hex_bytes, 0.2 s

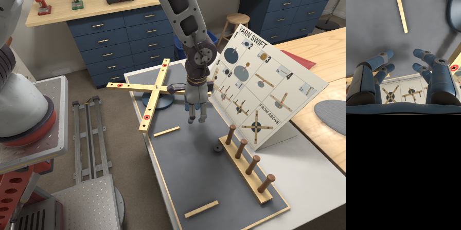R 56 506 450, 0 100 1, -13 -1 99, 42, tips 19 -29 146, 18 29 147, -18 29 146, -18 -29 146. Base. Camera 608, -3 75 66, 100 4 0

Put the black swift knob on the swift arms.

73E5E883180380C72FA97800800800800800800800800800800800800800800800
